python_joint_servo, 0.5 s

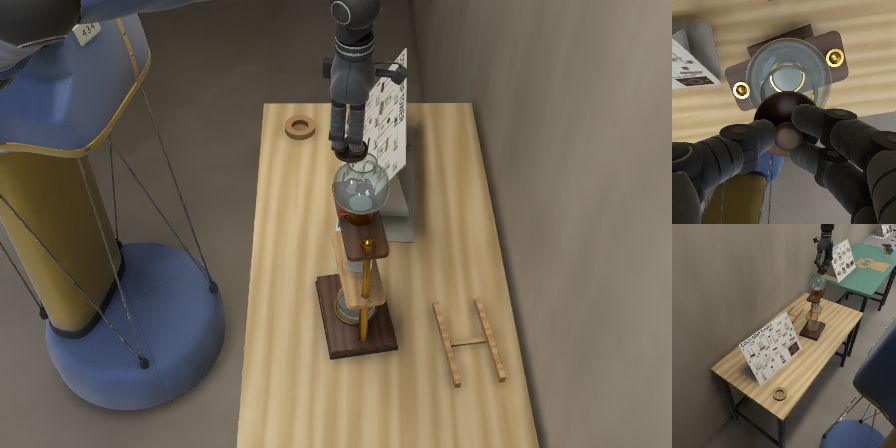R joints 137 35 -126 106 -74 34 -117, 732 -231 535, 0 0 -100, 1 -100 0, 10, tips 0 -17 177, 15 15 178, -15 15 179. Torso joints 733. Base. Camera 924 -1182 1421, -15 64 -75, 97 23 1
arm.servo_j([2.394, 0.604, -2.197, 1.848, -1.294, 0.597, -2.034])
arm.gripper.move(0.010)
arm.move_thumb(0.000, -0.017, 0.177)
arm.move_index(0.015, 0.015, 0.178)
arm.move_middle(-0.015, 0.015, 0.179)
torso.move(0.733)
base.move(0.000, 0.000, 0.000)

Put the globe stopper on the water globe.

arm.servo_j([2.370, 0.585, -2.205, 1.796, -1.295, 0.608, -2.060])
arm.gripper.move(0.000)
arm.move_thumb(0.000, -0.009, 0.173)
arm.move_index(0.015, 0.010, 0.177)
arm.move_middle(-0.015, 0.007, 0.176)
